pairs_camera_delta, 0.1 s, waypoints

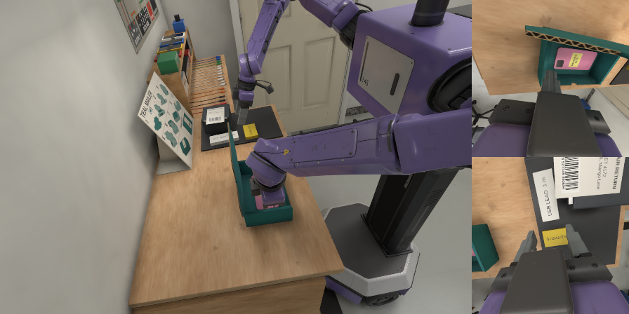R 17 -160 969, -16 75 64, -13 -66 74, 60. L 91 114 650, 12 52 85, -12 -84 53, 0. Base. Camera 642, -15 -73 -67

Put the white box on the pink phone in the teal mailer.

R: position x=-6 y=+25 z=+22 rotation rx=+0.0 ry=-0.2 rz=-0.3 | L: position x=-1 y=+0 z=+1 grip=+1 | base forward=+0 left=+0 turn_left=+0.0
